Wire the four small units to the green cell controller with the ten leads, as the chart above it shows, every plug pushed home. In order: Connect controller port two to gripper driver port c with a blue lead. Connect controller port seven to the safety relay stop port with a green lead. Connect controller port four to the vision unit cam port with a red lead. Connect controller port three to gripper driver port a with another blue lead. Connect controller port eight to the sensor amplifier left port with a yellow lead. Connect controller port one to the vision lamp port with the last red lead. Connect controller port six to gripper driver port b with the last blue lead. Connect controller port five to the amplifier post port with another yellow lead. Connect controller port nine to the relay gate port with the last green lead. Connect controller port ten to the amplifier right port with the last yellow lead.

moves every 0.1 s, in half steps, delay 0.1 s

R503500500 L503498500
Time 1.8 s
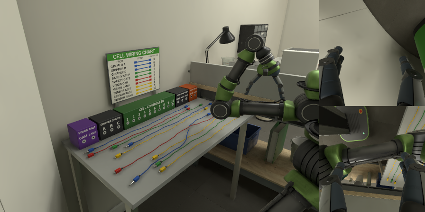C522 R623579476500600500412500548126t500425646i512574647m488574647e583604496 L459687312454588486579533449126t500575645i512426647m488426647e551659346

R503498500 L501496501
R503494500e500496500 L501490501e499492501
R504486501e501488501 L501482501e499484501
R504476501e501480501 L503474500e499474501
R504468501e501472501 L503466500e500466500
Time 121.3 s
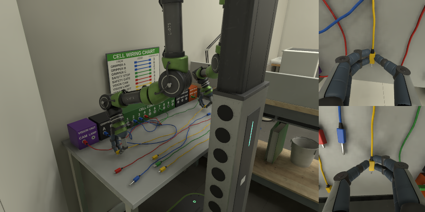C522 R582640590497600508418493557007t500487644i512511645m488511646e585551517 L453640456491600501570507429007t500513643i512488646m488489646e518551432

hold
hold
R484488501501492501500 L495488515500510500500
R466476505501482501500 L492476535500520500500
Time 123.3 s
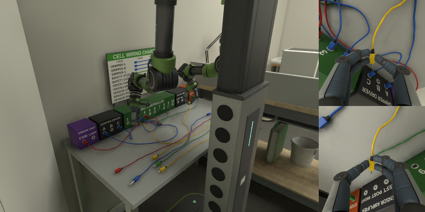C522 R553631585490600502405491471007t500487644i512511645m488511646e589551511 L469630510497600509484508402008t500514644i512489646m488489646e506551445

R456494484500452503500 L565498573503548500500
R456494484500452503500 L564498575503550500500
R456494484500452500500 L564498572503550500500
R456494484501454501500 L562498573501550499500
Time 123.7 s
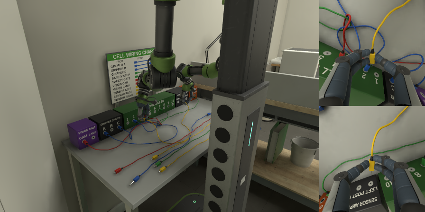C522 R546631583489599499415490448007t500487644i512511645m488511646e590551510 L479630522500600510459509409008t500514644i512489646m488489646e506550451

R458494485501456501500 L561500569501548499500
R461494485500458503500 L560498567501546499500
R468496487499464501500 L550498557501538499500
R475496488499472501500 L539498543501530499500
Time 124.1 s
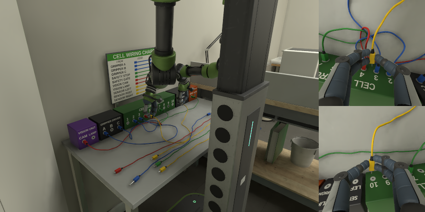C522 R539630581490599497431490428007t500487644i512511645m488511646e591551510 L489630533503599510436510424008t500514644i512489646m488489646e507549458

R483498491 L525498526501518499500
R492498494501492501500
hold
hold
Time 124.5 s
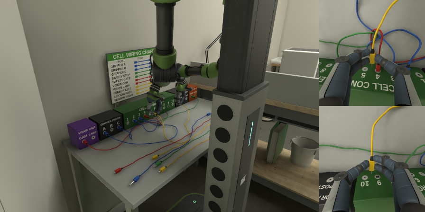C522 R535630579490599495440490421007t500487644i512511645m488511646e591551511 L494630539505599510427510433008t500514644i512489646m488489646e508548463

hold
B500497500
B500488500
L500500500 B500475500
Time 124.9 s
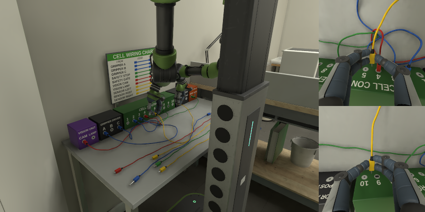C522 R535630579490599495440490420007t500487644i512511645m488511646e592551511 L494630539505599510427510433008t500514644i512489646m488489646e508548463

B500461500
B500451500
B500445500
B499444500
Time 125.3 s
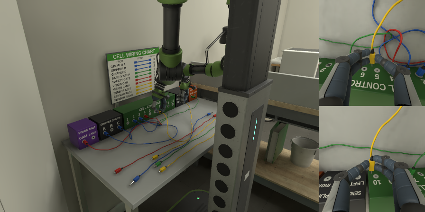C522 R544629589490599496440490420007t500487644i512511645m488511646e601551521 L503630549505599510427511433008t500514644i512489646m488489646e518547473

B499448500
B500456500
B500469500
B500483500
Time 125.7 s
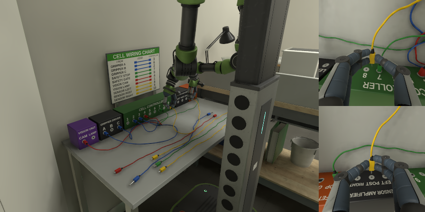C522 R561630605489599495440489420007t500487644i512511645m488511646e616551536 L520630565504599510427510433008t500514644i512489646m488489646e533548488

hold
hold
hold
hold
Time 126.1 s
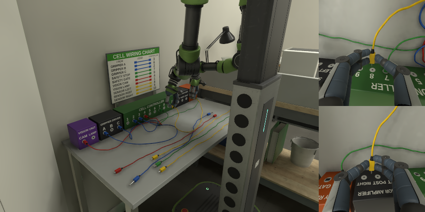C522 R563630608489599495440490420007t500487644i512511645m488511646e619551539 L521630568505599510427510433008t500514644i512489646m488489646e536548491

hold
hold
hold
hold
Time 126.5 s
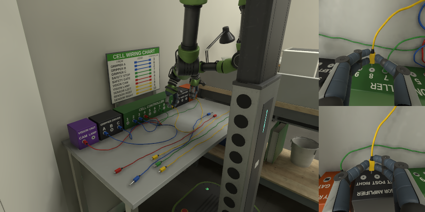C522 R563630608489599495440490420007t500487644i512511645m488511646e619551539 L522630568505599510427510433008t500514644i512489646m488489646e536548491

hold
L499500496
L497508500
L497518503
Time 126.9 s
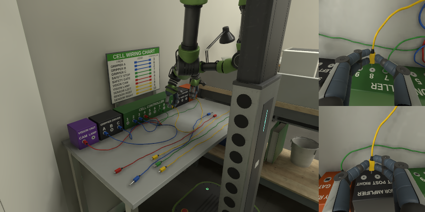C522 R563630608489599495440490420007t500487644i512511645m488511646e619551539 L522630568505599510427510433008t500514644i512489646m488489646e536548491

L494524506
L493528504
L491528506
L491526506
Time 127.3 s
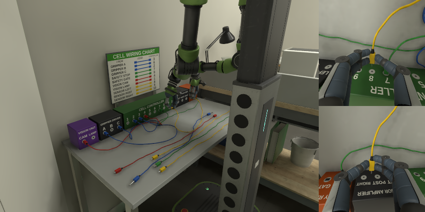C522 R563630608489599495440490420007t500487644i512511645m488511646e619551539 L521633568505599510427510433008t500514644i512489646m488489646e535547493

L494518503
L497510500
hold
hold
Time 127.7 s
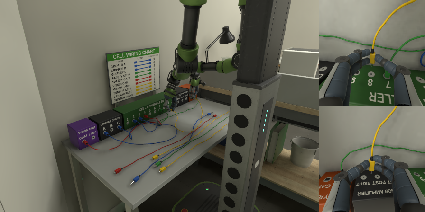C522 R563630608489599495440490420007t500487644i512511645m488511646e619551539 L520637569505599510427510433008t500514644i512489646m488489646e535546496

hold
L496500504
L491500508
L487500513
L484500512
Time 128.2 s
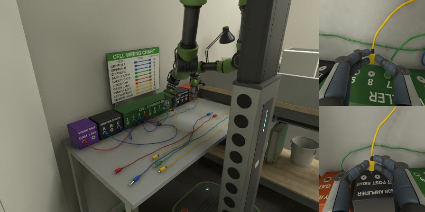C522 R563630608489599495440490420007t500487644i512511645m488511646e619551539 L519637570505599510427510433008t500514644i512489646m488489646e535546497

L484500512
L484500515503500500500
L486500514
L486500514
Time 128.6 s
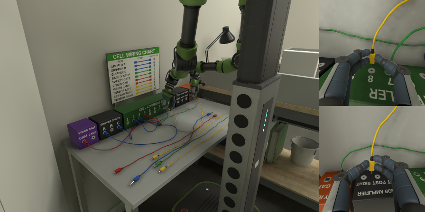C522 R563630608489599495440490420007t500487644i512511645m488511646e619551539 L516637573505599511427511433008t500514644i512489646m488489646e534544500

L484500512
L483498514
L483498514
L481498515t500487495i500511496m500511495
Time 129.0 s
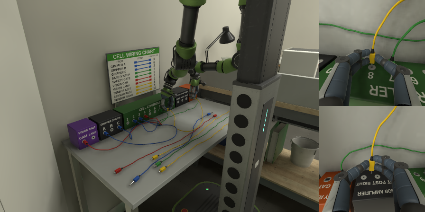C522 R563630608489599495440490420007t500487644i512511645m488511646e619551539 L514638575505599511427511433008t500514644i512489646m488489646e533543503

L478498521t500481491i500515493m500516492
L480498519i500516493m500517492
L481498518t500481491m500517492
L484498515i500518492m500513494
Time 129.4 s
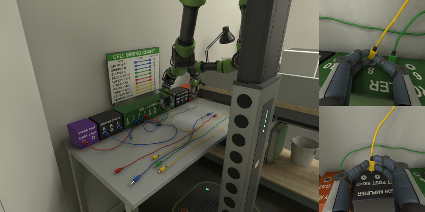C522 R563630608489599495440490420007t500487644i512511645m488511646e619551539 L512638578505599511426511433001t500509642i512488646m488494644e532541507

L483496514t500487494i500520491m500510496
L483496514501498501500t500486493i500517493m500511496
hold
hold
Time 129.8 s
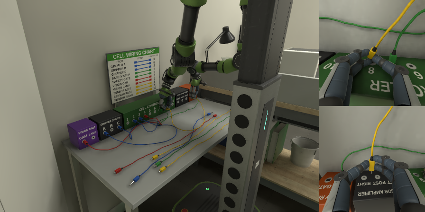C522 R564629607489599496440490420007t500487644i512511645m488511646e619551539 L512638578505599510426511434001t500509642i512488646m488494644e531540508

Lt500487494i500517493
Lt500488494i500516493m500510496
hold
Lt500489495
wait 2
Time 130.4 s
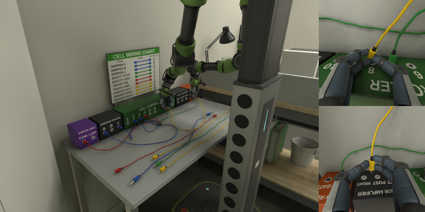C522 R564629607489599496440490420007t500487644i512511645m488511646e619551539 L512638578505599510426511434001t500509642i512487647m488494644e531540508

L494496503
L504496493501498501500i500515494m500509497
L514494483t500489495
L525496471
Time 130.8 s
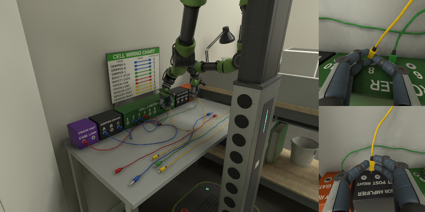C522 R563630608489599495440490420007t500487644i512511645m488511646e619551539 L512637578505599511426511434001t500509642i512487647m488494644e531541507

L533496460503496503500m500507497
L540498450506492506500t500494498i500511496m500502499
L543498444508486511500i500510496
L545502443510484513500t500494498
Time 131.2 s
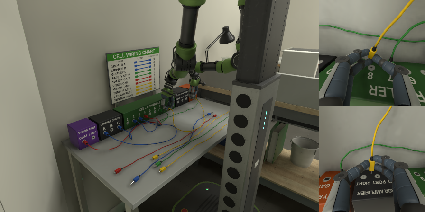C522 R563630608490599495440490420007t500487644i512511645m488511646e619551539 L516637573503599512427510433001t500509643i512487647m488496644e534545499

L543504441510482516500i500509497m500502500
L542506443510480516500
L539506445510482516500
L538510450510484513500
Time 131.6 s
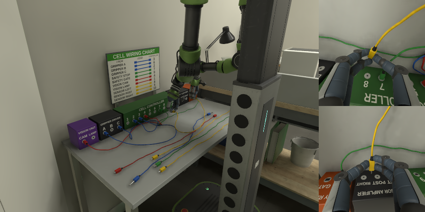C522 R563630608489599495440490420007t500487644i512511645m488511646e619551539 L523637564494598517433508427002t500510643i512487647m488495645e537548488

L530514459507488510500
L525518468t500494498m500501499
L519520479503496503500
L514522483t500495498m500501500
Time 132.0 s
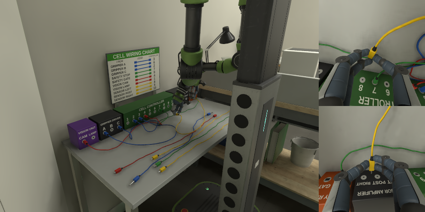C522 R563630608489599495440490420007t500487644i512511645m488511646e619551539 L528639558486597520438507422002t500510644i512487647m488495645e538550481

L512522486i500508498
L510522487
L509516492
Lt500496499i500506498m500501500
